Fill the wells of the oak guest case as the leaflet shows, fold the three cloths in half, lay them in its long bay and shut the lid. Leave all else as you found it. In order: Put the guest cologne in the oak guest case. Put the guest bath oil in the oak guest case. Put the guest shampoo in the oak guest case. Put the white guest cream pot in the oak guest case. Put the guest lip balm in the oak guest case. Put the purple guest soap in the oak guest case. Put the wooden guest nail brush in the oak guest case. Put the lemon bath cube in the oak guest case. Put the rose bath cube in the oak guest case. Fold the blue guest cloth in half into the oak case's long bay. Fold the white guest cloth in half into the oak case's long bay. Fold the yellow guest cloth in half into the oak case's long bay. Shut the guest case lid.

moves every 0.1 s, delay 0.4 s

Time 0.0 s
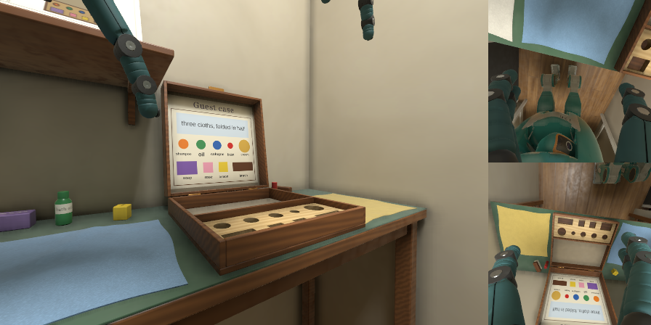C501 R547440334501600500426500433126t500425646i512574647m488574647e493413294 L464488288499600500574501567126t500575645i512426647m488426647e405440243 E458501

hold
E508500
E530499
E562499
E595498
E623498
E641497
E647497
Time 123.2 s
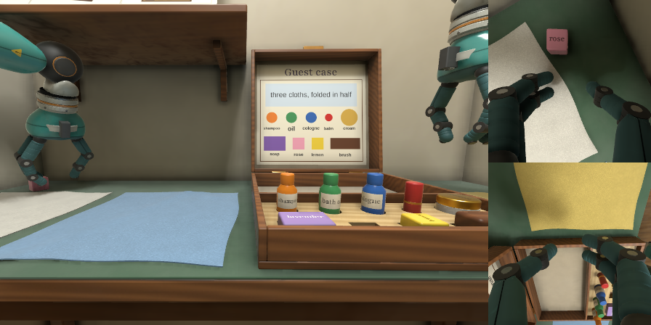C506 R592498332500600501500501400032t500475646i512524647m488524647e628462271 L394521361470593519553500585042t500530646i512471647m488472647e382460281 E500507

hold
hold
L498500501
L496501501
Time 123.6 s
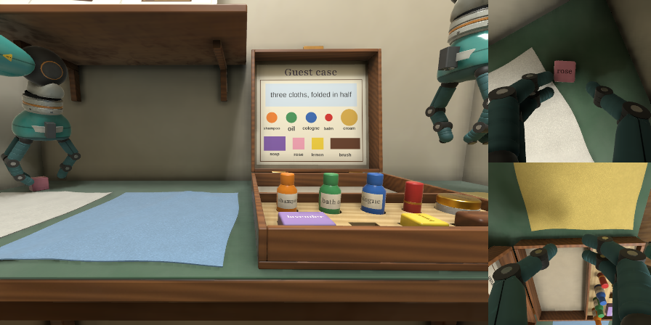C506 R592498332500600501500501400032t500475646i512524647m488524647e628462271 L386522363472595517552500586042t500530646i512471647m488472647e382461282 E500507

L495502501
L494502501
L495502501
L496502501
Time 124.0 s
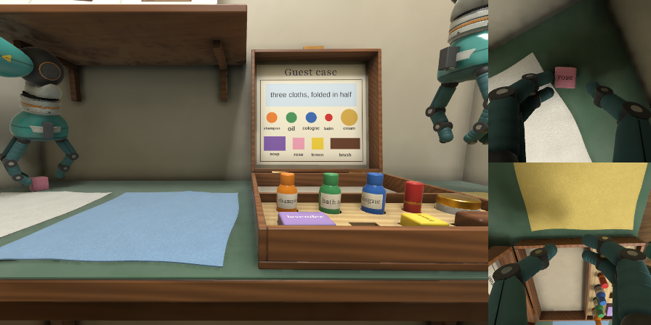C506 R592498332500600501500501400032t500475646i512524647m488524647e628462271 L385522364472595517552500586042t500530646i512471647m488472647e382461282 E500507

hold
hold
hold
Lt500495500i500505500m500506500
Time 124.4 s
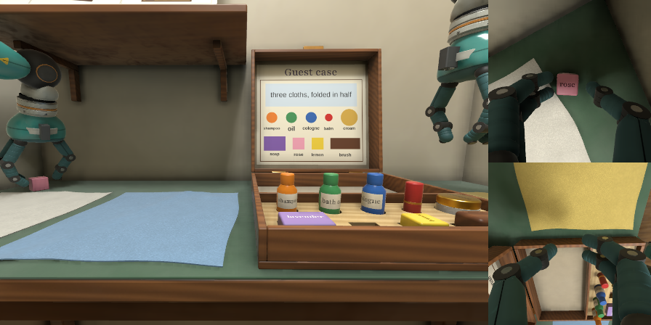C506 R592498332500600501500501400032t500475646i512524647m488524647e628462271 L383523364472595517552500586042t500530646i512471647m488472647e382461282 E500507

L499500500
Lt500495500i500505500m500506500
Lt500495500i500505500m500506500
Lt500495500i500505500m500506500
Lt500495500i500505500m500506500
Lt500499500i500505500m500501500
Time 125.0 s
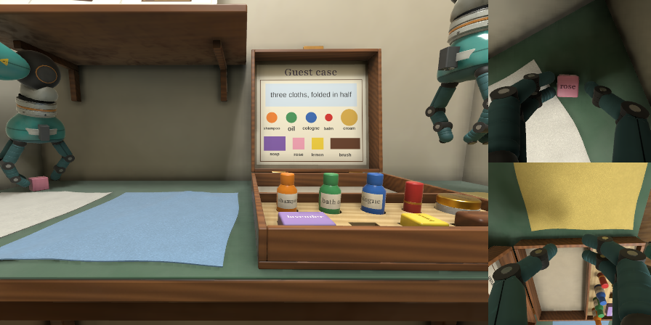C506 R592498332500600501500501400032t500475646i512524647m488524647e628462271 L382523365472595517552500586035t500527646i512474647m488475647e382462282 E500507

Lt500497499i500502499m500503499
Lt500493497i500504498m500506497
Lt500488496i500507497m500509497
Lt500488496i500508498m500509497
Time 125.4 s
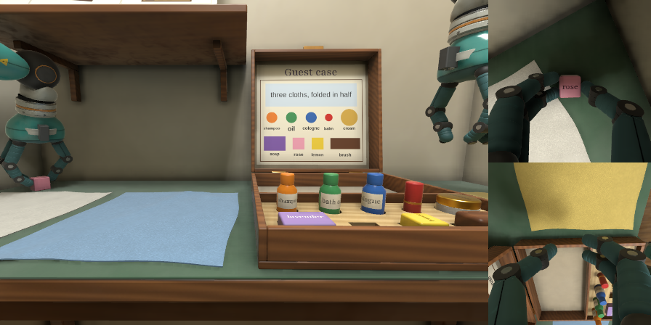C506 R592498332500600501500501400032t500475646i512524647m488524647e628462271 L382523365472595517552500586026t500522646i512479647m488480647e382462282 E500507

Li500508498
hold
hold
hold
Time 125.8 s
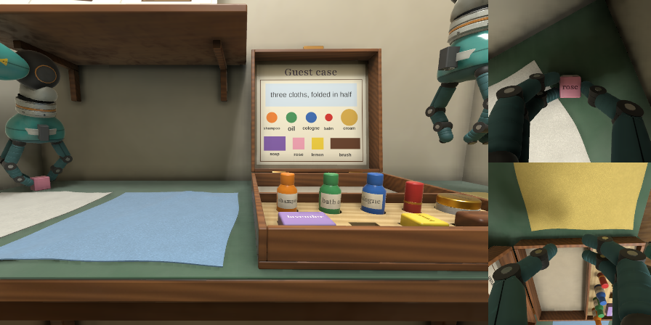C506 R592498332500600501500501400032t500475646i512524647m488524647e628462271 L382523365472595517552500586024t500522645i512480646m488481647e382462282 E500507

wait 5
L507497497500500502500
L515494495501500503500
L523493493501501503500
L528495493501503503500
L534497493502504503500
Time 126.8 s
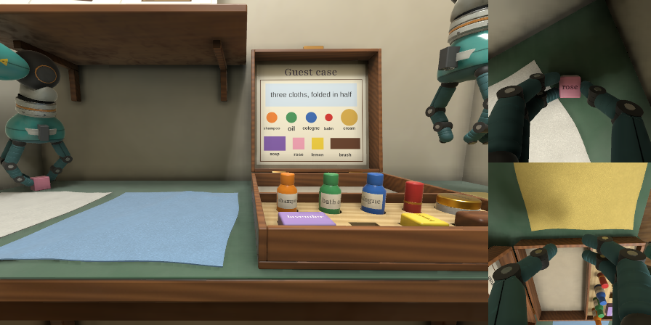C506 R592498332500600501500501400032t500475646i512524647m488524647e628462271 L382523365472595517552500586023t500521645i512480647m488481647e382462282 E500507

L539498493502504503500
L540498493501505502500e507494506
L540499493501506501500e508496508
L540499492501507501500e508498508
